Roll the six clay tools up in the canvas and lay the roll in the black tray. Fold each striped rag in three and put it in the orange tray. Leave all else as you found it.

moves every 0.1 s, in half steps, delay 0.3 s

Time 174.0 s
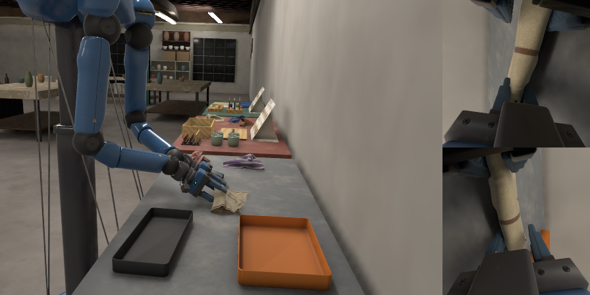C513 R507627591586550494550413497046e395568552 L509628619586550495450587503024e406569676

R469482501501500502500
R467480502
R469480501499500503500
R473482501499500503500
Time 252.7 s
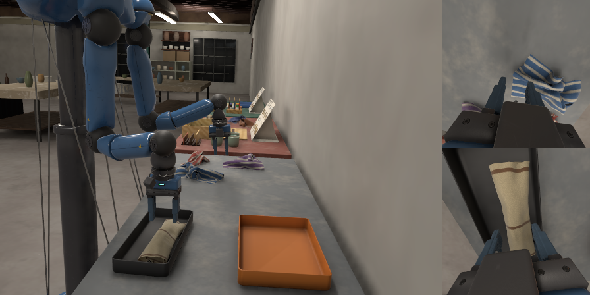C513 R463617514501600499599499489059e402569565 L506604666508600500400508505039e424569668

R534478550501498497496
R533480548501498497500
R531482544501498497500
R526484538501498497500
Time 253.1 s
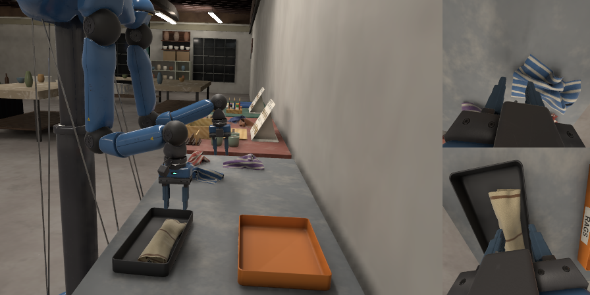C513 R471612526502600499599498490047e401569564 L506604666508600500400508505039e424569668

R522486531501498497497
R515490524
R511492517
hold
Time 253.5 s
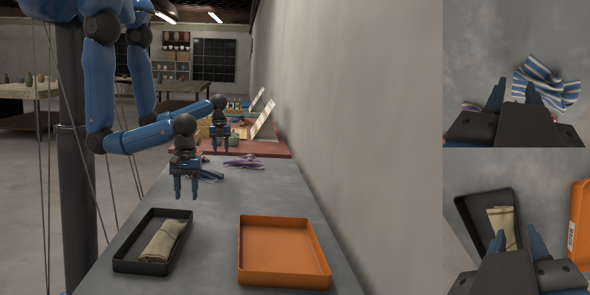C513 R478608536504600499600496492043e403569562 L506604666508600500400508505039e424569668

hold
R499500503
R503500519 L500500504
R507502537500502500500 L499502510
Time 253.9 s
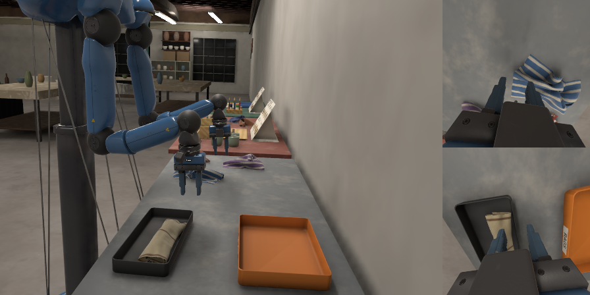C513 R481606540505600499600495492040e404569561 L506604666508600500400508505039e424569668

R508502560500506500500 L500504516
R510502577502508499497 L499504519
R513502586502506499500 L498504522
R515504593500506500500 L499506523500498500497
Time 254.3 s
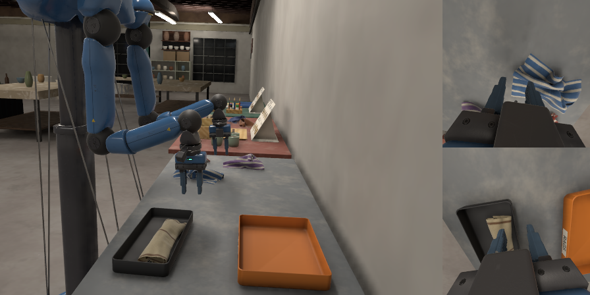C513 R481607544505600499600495492040e404569561 L506604667508600500400508505039e424569668

R516504594500508500500 L499506523
R516504594502508499500 L501504522
R515502593502508499500 L501504522501500502500
R515502593503508501500 L499506523
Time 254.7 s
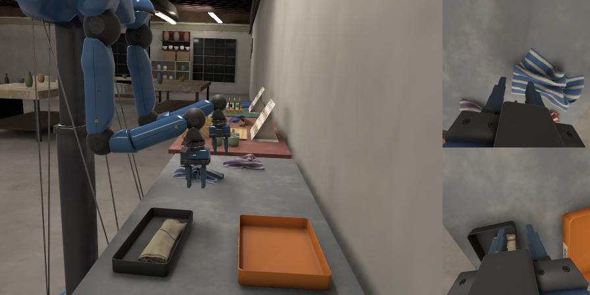C513 R484607562505600498599495486037e404569560 L505605672508600499400508505039e424569669

R516504594503508501500 L499506523
R516504594502508499497 L499506523500498500500
R516502594502508499497 L499504523
R516502594500508500500 L499504523501498502500
